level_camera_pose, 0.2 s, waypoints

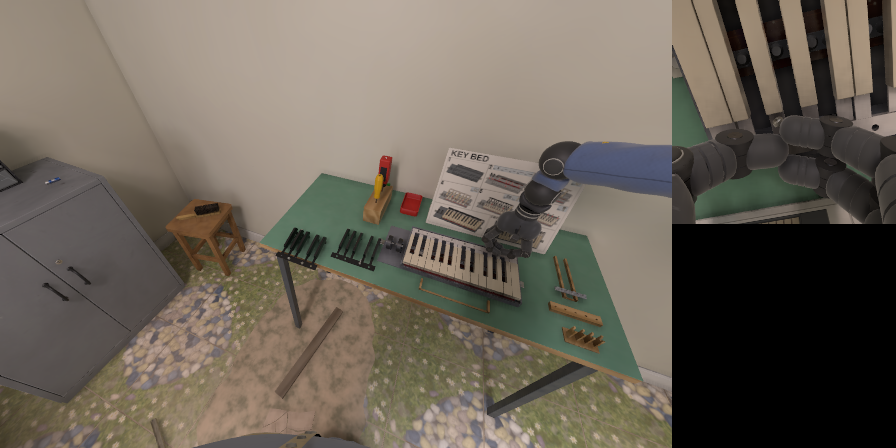R 555 664 555, 2 100 3, -76 0 65, 0, tips 0 -9 158, 15 6 160, -15 7 160. Base. Camera 705, -1 69 73, 100 1 0
R639666389502600503424500565000t500500500i500500500m500500500 B500500500

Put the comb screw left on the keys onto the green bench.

R639666388501600504426498568004t500494500i500507500m500506500
